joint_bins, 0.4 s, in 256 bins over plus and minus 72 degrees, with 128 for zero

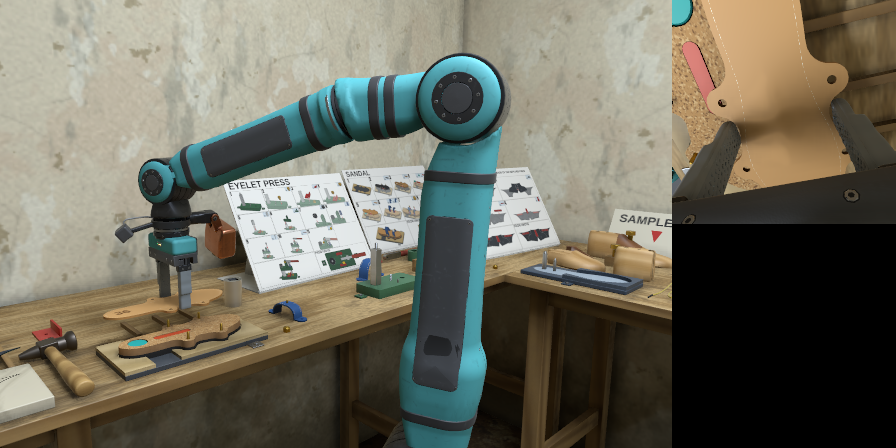R joints -5 -9 118 0 71 116, 546 41 77, 0 0 -100, 94 -35 0, 74. Camera -189 782 386, 46 -87 -17, -89 -46 0

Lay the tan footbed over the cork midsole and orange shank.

123 121 136 128 127 133 150
